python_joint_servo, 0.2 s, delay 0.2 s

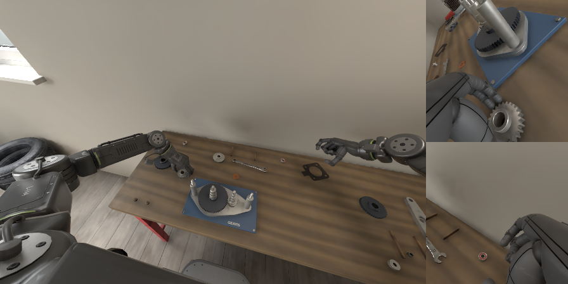R joints 84 67 -97 87 123 -40 -4, 561 -288 990, -14 51 -85, 97 26 0, 31, tips 13 10 91, 13 69 92, 5 37 62, -9 34 56, -18 33 50. L joints 50 58 -70 89 107 -61 -77, 459 242 835, 1 0 -100, 5 100 0, 54, tips 13 -7 105, 20 -73 106, 5 -73 105, -8 -34 55, -18 -33 50. Torso joints 754. Base. Camera 132 19 1425, 67 16 -72, 23 -97 0
right.servo_j([1.474, 1.174, -1.691, 1.515, 2.149, -0.703, -0.062])
right.gripper.move(0.031)
right.move_thumb(0.013, 0.010, 0.091)
right.move_index(0.013, 0.069, 0.092)
right.move_middle(0.005, 0.037, 0.062)
right.move_ring(-0.009, 0.034, 0.056)
right.move_little(-0.018, 0.033, 0.050)
left.servo_j([0.867, 1.009, -1.230, 1.551, 1.866, -1.060, -1.353])
left.gripper.move(0.054)
left.move_thumb(0.013, -0.007, 0.105)
left.move_index(0.020, -0.073, 0.106)
left.move_middle(0.005, -0.073, 0.105)
left.move_ring(-0.008, -0.034, 0.055)
left.move_little(-0.018, -0.033, 0.050)
torso.move(0.754)
base.move(0.000, 0.000, 0.000)

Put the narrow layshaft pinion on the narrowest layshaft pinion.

right.servo_j([1.469, 1.172, -1.691, 1.513, 2.151, -0.700, -0.066])
right.move_thumb(0.012, 0.009, 0.091)
right.move_index(0.012, 0.070, 0.092)
right.move_middle(0.005, 0.037, 0.063)
right.move_ring(-0.009, 0.034, 0.055)
right.move_little(-0.017, 0.033, 0.049)
left.servo_j([0.866, 1.000, -1.242, 1.536, 1.870, -1.052, -1.365])
left.gripper.move(0.040)
left.move_thumb(0.013, -0.012, 0.105)
left.move_index(0.020, -0.066, 0.106)
left.move_middle(0.005, -0.064, 0.105)
torso.move(0.756)
